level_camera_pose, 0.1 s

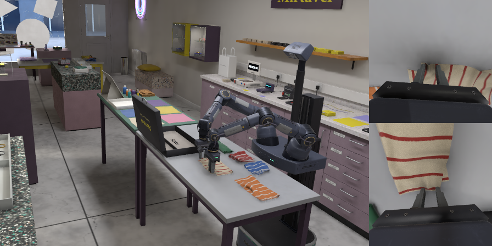R 156 910 2165, 0 100 0, -92 0 -39, 26. L 197 910 1960, -1 100 0, -35 0 93, 26. Base. Camera 1774, 1 30 95, 100 -4 0
R539728791500600500408500461026 L549728740499600500465500593026 B500500500

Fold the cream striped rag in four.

R539729792500600500408500461020 L549729740500600500465500594020
